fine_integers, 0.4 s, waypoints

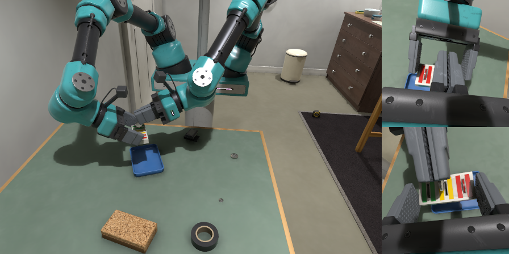R 708 -158 114, -30 77 -56, 93 37 1, 81. L 700 -141 156, 35 -88 -32, -93 -37 0, 2. Camera 1310 47 537, -83 -6 -55, -9 100 2
70811,-15755,11433,-12657,-18643,-6746,8123,69980,-14062,15586,17601,-11913,12676,195

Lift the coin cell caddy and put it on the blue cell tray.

70820,-15734,11443,-12658,-18643,-6756,7067,70147,-14151,14812,17620,-11911,12656,0
